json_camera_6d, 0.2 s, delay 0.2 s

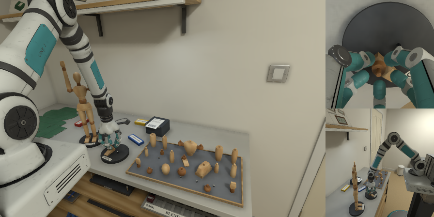R -270 191 926, 4 90 43, -62 36 -70, 31, tips 0 -24 146, 22 -7 147, 14 19 147, -14 19 146, -22 -7 147. Camera 600, -4 -91 -41
{"arm": {"position": [-0.270, 0.191, 0.926], "rotation": [0.786, 0.239, -0.570, -0.617, 0.360, -0.700], "gripper": 0.031, "thumb": [0.000, -0.024, 0.146], "index": [0.022, -0.007, 0.147], "middle": [0.014, 0.019, 0.147], "ring": [-0.014, 0.019, 0.146], "little": [-0.022, -0.007, 0.147]}}

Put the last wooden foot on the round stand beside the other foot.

{"arm": {"position": [-0.190, 0.175, 0.898], "rotation": [0.722, 0.268, -0.638, -0.691, 0.329, -0.644], "gripper": 0.032, "thumb": [0.000, -0.024, 0.146], "index": [0.022, -0.007, 0.147], "middle": [0.014, 0.019, 0.147], "ring": [-0.014, 0.020, 0.146], "little": [-0.022, -0.007, 0.147]}}
